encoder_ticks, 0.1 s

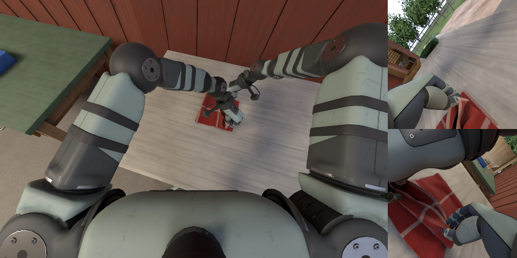R joints 118 13 5 83 -24 -31 -73, 543 -161 833, -3 -10 -99, 22 97 -10, 9, tips 13 30 103, 17 51 105, 3 52 105, -11 52 102. L joints 112 -18 32 75 -17 -35 -78, 413 -159 833, 0 1 -100, 44 90 1, 0, tips 11 -35 105, 16 -43 106, 3 -43 106, -11 -39 102. Torso joints 689. Base. Head 0 64. Camera 118 -2 1401, 44 0 -90, 0 -100 0
3389,2197,2106,2988,1774,1696,1213,9,13,30,103,17,51,105,3,52,105,-11,52,102,3318,1844,2408,2901,1859,1651,1157,0,11,-35,105,16,-43,106,3,-43,106,-11,-39,102,689,0,0,2048,2048,2775

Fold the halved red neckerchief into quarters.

3388,2197,2109,2990,1779,1705,1223,16,13,24,105,18,54,105,3,55,105,-11,54,102,3313,1843,2418,2898,1873,1652,1151,0,14,-55,97,16,-31,100,4,-36,102,-11,-39,102,689,0,0,2048,2048,2774
